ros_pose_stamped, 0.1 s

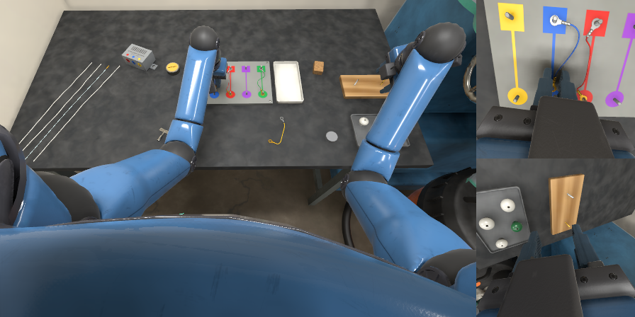R 628 -321 166, 45 -9 -89, 85 34 40, 50. L 648 192 32, 26 1 -97, 6 -100 0, 14. Camera 89 10 682, 39 7 -92, 17 -98 0
right_pose: {position: {x: 0.6282, y: -0.3212, z: 0.1656}, orientation: {x: 0.567, y: 0.789, z: 0.099, w: 0.216}}
right_gripper: {position: 0.0504}
left_pose: {position: {x: 0.6482, y: 0.1924, z: 0.0322}, orientation: {x: -0.991, y: -0.029, z: -0.131, w: 0.004}}
left_gripper: {position: 0.0141}

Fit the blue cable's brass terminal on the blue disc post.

right_pose: {position: {x: 0.6281, y: -0.3212, z: 0.1656}, orientation: {x: 0.567, y: 0.789, z: 0.099, w: 0.216}}
left_pose: {position: {x: 0.6482, y: 0.1923, z: 0.0277}, orientation: {x: -0.991, y: -0.034, z: -0.131, w: 0.004}}
